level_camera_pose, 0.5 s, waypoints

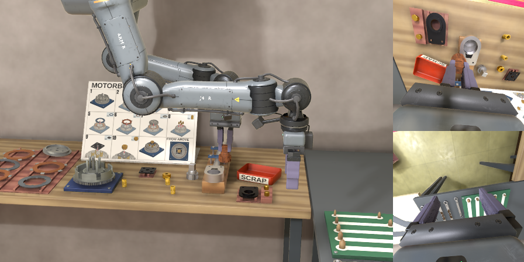R 236 558 1451, 0 100 0, 11 0 99, 94. L 93 634 1909, 0 100 0, -98 0 18, 18. Base. Camera 775, 0 29 96, 100 0 0
R559640613500600500511500599094 L523659727500600500402500518018 B500500500

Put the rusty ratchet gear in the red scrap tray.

L552665748500600500406500533000
